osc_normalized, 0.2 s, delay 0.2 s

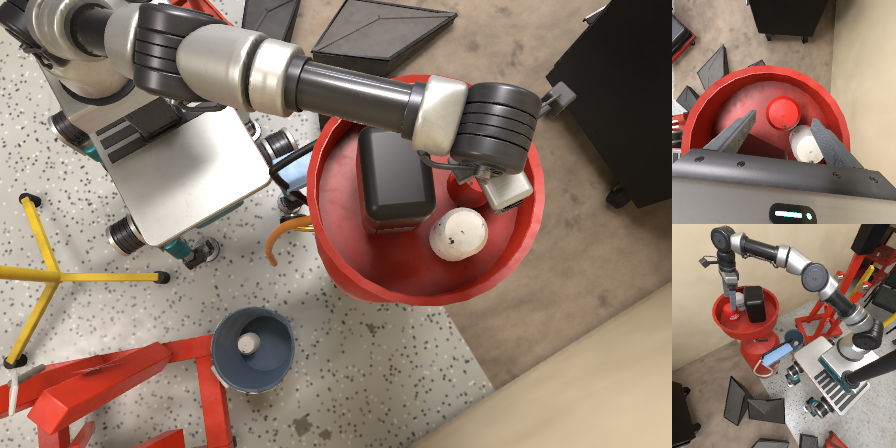R 565 440 1253, 2 26 -97, 100 -10 0, 102. Camera 624 166 1963, -14 7 -99, 51 86 -1

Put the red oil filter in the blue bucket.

[0.000, 0.000, 0.000, 0.000, 0.000, 0.000, -0.60]
